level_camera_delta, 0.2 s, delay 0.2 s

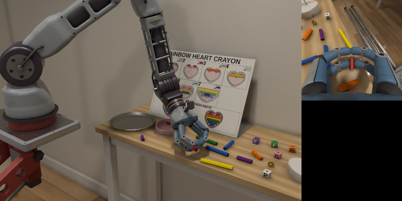R 140 496 921, 37 66 -65, -87 0 -49, 0, tips 18 -8 130, 18 5 130, -18 13 131, -18 -13 130. Base. Camera 535, -1 33 94, 100 3 0

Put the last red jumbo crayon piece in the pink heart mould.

R500494504500499500500t500502499i500497498m500497498r500503498 B500500500
